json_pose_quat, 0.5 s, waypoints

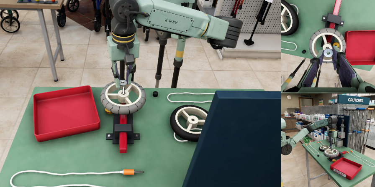R 572 -300 156, 0 0 -100, 0 -100 0, 25. Camera 1174 -445 670, -69 24 -68, 28 96 6
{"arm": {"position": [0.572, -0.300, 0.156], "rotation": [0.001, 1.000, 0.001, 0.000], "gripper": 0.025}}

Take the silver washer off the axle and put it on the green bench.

{"arm": {"position": [0.647, -0.370, 0.174], "rotation": [0.000, 1.000, 0.001, 0.001], "gripper": 0.021}}
